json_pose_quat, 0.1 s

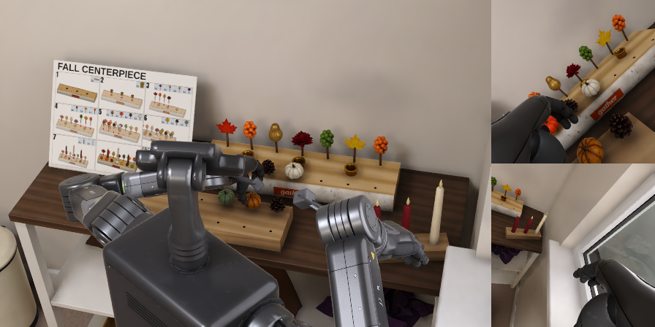R 186 -261 460, 0 0 -100, 100 0 0, 96, tips 15 -12 123, 21 106 124, 4 106 125, -13 107 122, -28 104 102. L 459 345 107, 23 8 -97, -91 -33 -24, 59, tips 15 -10 124, 24 -84 126, 7 -83 125, -10 -40 66, -22 -39 59. Base. Camera -560 -802 1446, 51 58 -63, 72 -69 -6
{"right": {"position": [0.186, -0.261, 0.460], "rotation": [0.001, -0.707, -0.707, -0.001], "gripper": 0.096, "thumb": [0.015, -0.012, 0.123], "index": [0.021, 0.106, 0.124], "middle": [0.004, 0.106, 0.125], "ring": [-0.013, 0.107, 0.122], "little": [-0.028, 0.104, 0.102]}, "left": {"position": [0.459, 0.345, 0.107], "rotation": [0.101, -0.813, 0.569, -0.070], "gripper": 0.059, "thumb": [0.015, -0.010, 0.124], "index": [0.024, -0.084, 0.126], "middle": [0.007, -0.083, 0.125], "ring": [-0.010, -0.040, 0.066], "little": [-0.022, -0.039, 0.059]}, "base": [0.000, 0.000, 0.000]}

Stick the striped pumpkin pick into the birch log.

{"right": {"position": [0.187, -0.262, 0.460]}, "left": {"position": [0.455, 0.345, 0.098], "rotation": [0.098, -0.810, 0.574, -0.069], "little": [-0.021, -0.039, 0.059]}}
